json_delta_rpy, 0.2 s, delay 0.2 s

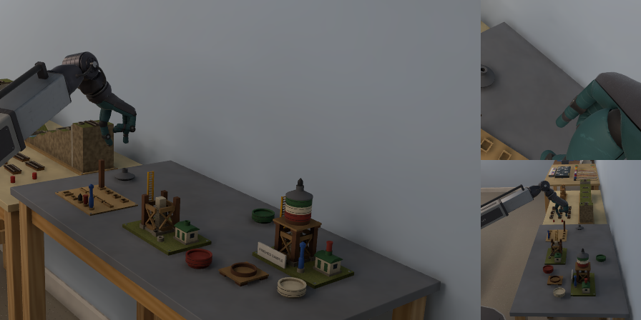R 736 200 167, 0 0 -100, 99 -13 0, 14, tips 15 24 122, 15 71 123, 6 36 87, -9 31 78, -18 32 70. Base. Camera -386 -1318 678, 69 66 -28, 70 -71 5

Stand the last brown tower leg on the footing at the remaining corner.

{"arm": {"position": {"x": 3.8, "y": 30.0, "z": -21.6}}}
